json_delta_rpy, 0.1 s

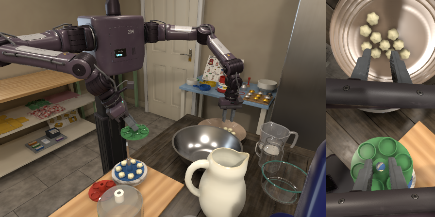R 443 -195 215, 26 46 -85, 87 -50 0, 24. L 557 327 89, 0 0 -100, -64 -76 0, 30. Base. Camera 1023 -602 618, -65 63 -43, 70 72 0

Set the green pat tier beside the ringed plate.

{"right": {"position": {"x": -4.3, "y": 25.6, "z": -0.3}, "grip": 0.17}}
